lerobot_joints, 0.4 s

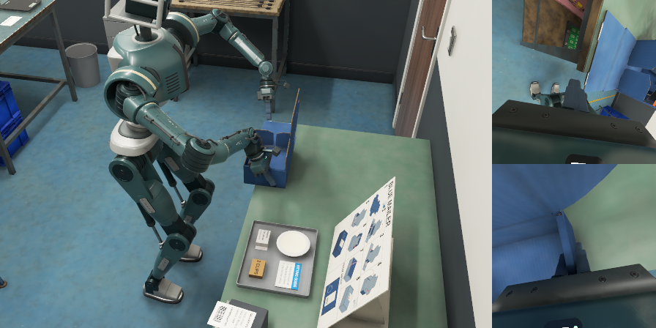R joints 76 32 -107 102 43 -64 87, 497 -114 828, 46 1 -89, 1 -100 0, 9. L joints 44 74 -78 95 119 -41 -2, 403 314 805, 19 -59 -79, 2 -80 60, 0. Torso joints 423. Base. Camera 710 -1486 2080, -17 74 -65, 98 22 -1
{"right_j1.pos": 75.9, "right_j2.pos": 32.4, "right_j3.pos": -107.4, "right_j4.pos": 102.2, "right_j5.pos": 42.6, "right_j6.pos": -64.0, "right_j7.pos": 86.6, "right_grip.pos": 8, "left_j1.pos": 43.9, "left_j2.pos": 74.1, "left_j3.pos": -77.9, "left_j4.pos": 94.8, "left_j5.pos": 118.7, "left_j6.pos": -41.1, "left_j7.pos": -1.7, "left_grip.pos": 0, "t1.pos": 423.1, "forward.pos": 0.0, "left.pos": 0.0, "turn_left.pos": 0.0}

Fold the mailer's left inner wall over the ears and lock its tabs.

{"right_j1.pos": 74.5, "right_j2.pos": 32.2, "right_j3.pos": -108.0, "right_j4.pos": 101.4, "right_j5.pos": 39.2, "right_j6.pos": -63.1, "right_j7.pos": 88.5, "right_grip.pos": 0, "left_j1.pos": 42.7, "left_j2.pos": 69.5, "left_j3.pos": -79.7, "left_j4.pos": 91.8, "left_j5.pos": 120.7, "left_j6.pos": -37.9, "left_j7.pos": -4.3, "left_grip.pos": 0, "t1.pos": 422.8, "forward.pos": 0.0, "left.pos": 0.0, "turn_left.pos": 0.0}
